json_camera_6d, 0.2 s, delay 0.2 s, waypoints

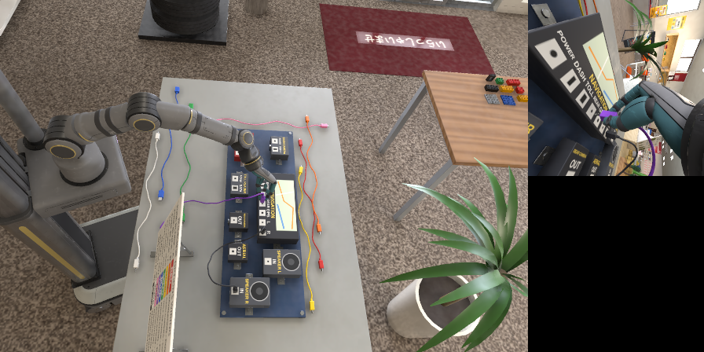R -1 73 1224, -18 92 35, 98 19 1, 3, tips 13 27 105, 14 47 106, 5 38 53. Base. Camera 1184, 11 -51 -85
{"arm": {"position": [-0.001, 0.073, 1.224], "rotation": [0.059, -0.342, 0.938, 0.982, 0.189, 0.007], "gripper": 0.003, "thumb": [0.013, 0.027, 0.105], "index": [0.014, 0.047, 0.106], "middle": [0.005, 0.038, 0.053]}, "base": [0.000, 0.000, 0.000]}

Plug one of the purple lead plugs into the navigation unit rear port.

{"arm": {"position": [0.000, 0.076, 1.233], "rotation": [0.090, -0.339, 0.936, 0.986, 0.163, -0.036], "gripper": 0.000, "thumb": [0.018, 0.058, 0.091], "index": [0.019, 0.019, 0.091], "middle": [0.005, 0.038, 0.053]}, "base": [0.000, 0.000, 0.001]}
